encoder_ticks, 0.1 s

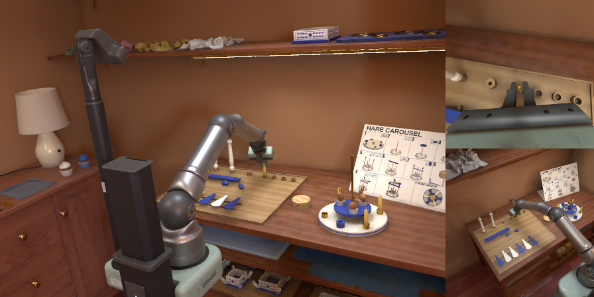R joints -6 60 2 59 9 27 -16, 839 110 856, 55 15 -82, 27 -96 0, 13. Torso joints 469. Camera -850 -786 1594, 79 53 -32, 52 -85 -10
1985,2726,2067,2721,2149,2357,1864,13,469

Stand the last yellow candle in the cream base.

1999,2689,2076,2771,2150,2345,1851,0,469
